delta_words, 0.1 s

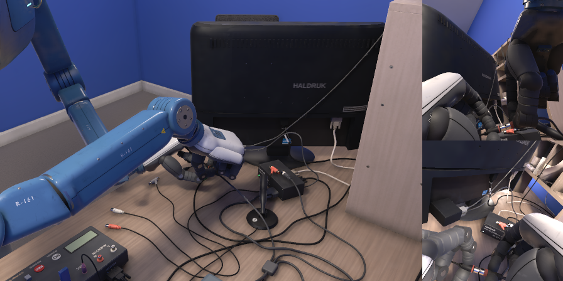R 15 581 857, -4 98 20, 93 -4 36, 0, tips 25 53 154, 28 77 156, 9 64 89, -15 61 79, -31 59 72. L 6 586 902, 88 46 -13, -47 78 -41, 0, tips 25 -55 153, 26 -78 156, 10 -64 89, -15 -61 80, -31 -59 72. Camera 659, 0 48 88, 100 0 0

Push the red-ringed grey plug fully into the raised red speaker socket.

R left 2 down 1 away 3 tipaway 0t504519490i501482489m500499500r500500500l501500500 L right 0t503483492i504519489m500500500r501500500l501500500
